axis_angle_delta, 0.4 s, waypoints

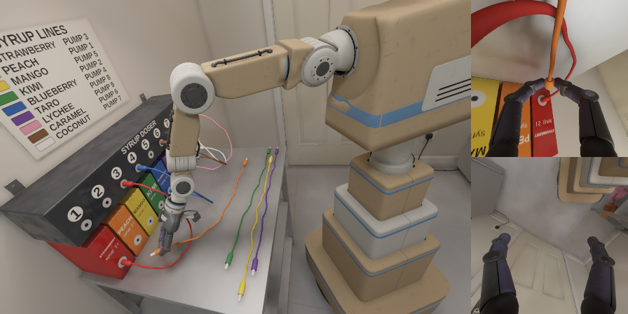R 271 -345 285, 0 0 -100, 0 100 0, 126, tips 0 -74 146, 0 74 147. L -16 823 46, -19 58 -79, -98 -17 11, 10, tips 0 13 146, 0 -13 146. Base. Camera -477 569 609, 82 -8 -57, -25 -94 -22

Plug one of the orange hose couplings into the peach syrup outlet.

right rotation: 0.82 -0.57 0.03 0.1
left position: 1.6 0.2 0.6; rotation: 0.15 0.36 -0.92 16.7; gripper: 0.0; thumb: 0.0 -1.4 -0.6; index: 0.0 2.2 -1.1
base: 0.0 0.0 0.0
